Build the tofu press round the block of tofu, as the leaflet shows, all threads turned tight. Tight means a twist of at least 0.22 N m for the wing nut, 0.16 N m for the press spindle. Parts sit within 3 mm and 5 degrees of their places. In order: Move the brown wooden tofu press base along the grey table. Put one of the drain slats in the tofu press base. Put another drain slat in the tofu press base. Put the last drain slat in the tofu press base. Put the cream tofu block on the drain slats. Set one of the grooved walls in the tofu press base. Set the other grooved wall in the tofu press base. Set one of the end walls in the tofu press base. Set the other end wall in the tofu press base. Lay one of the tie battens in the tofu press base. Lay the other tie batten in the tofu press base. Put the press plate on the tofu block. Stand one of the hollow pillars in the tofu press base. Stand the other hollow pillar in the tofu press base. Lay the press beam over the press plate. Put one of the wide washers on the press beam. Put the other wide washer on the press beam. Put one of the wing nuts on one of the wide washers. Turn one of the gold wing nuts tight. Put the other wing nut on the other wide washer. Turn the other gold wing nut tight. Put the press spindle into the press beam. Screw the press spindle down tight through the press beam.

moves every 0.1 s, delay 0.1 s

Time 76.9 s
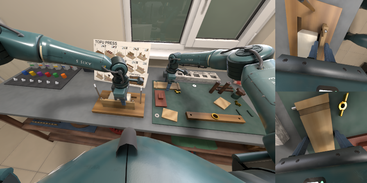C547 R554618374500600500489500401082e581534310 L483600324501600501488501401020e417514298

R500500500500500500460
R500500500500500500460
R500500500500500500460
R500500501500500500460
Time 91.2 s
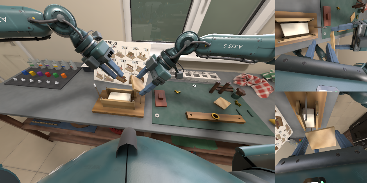C547 R499566320434575495513505401082e606522294 L480555324558581504578446468032e390506277

R492493501496504504500 L500482487483480487500
R498499500 L505492491488486491500
R500501500 L511503496493492495500
R500501500500500500500 L513510499
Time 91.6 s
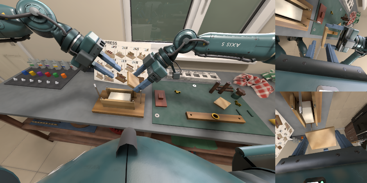C547 R496564320430571495508500400082e604522295 L481549319570571506571430503032e383507269

L509509500
L503503500500500500500
hold
hold
L507502503500501500500
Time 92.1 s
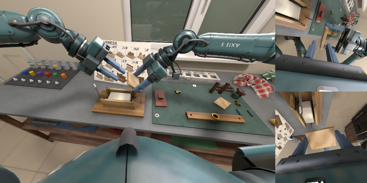C547 R495564320430571495507500400082e604522295 L484551319570571505571429505032e385507272

L514505505500501501500
L515507504500501501500
L512507503
L510508501
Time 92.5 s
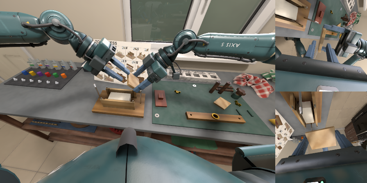C547 R495564320430571495507500400082e604522295 L489553320570571504571430504032e388506275

L508508501
L505505500
hold
hold
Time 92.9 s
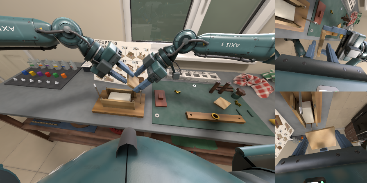C547 R495564320430571495507500400082e604522295 L492556321570571504571430504032e391506278

L499500500500500500468
hold
L500500500
hold
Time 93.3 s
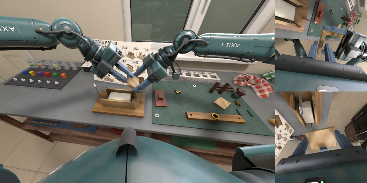C547 R495564320430571495507500400082e604522295 L492556321570571504571430504013e391506278

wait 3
R500500500
hold
hold
R500500500500500500515
hold
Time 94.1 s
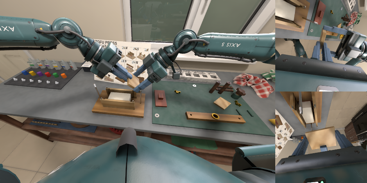C547 R496564320430571495507500400082e604522295 L492556321570572504571430504009e391506278

hold
hold
hold
hold
R507492500 L491504504500501505500
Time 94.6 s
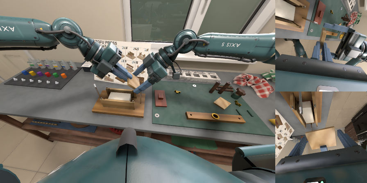C547 R496564320430571495507500400097e604522295 L492556321570571504571430504009e391506278

R517485501 L480508509501502512500
R527484502503497499500 L468514514502504520500
R534488503506494497500e518499481 L459520519502505526500e515484504
R544499504511488495500e521503478 L449527523501506530500e520484507
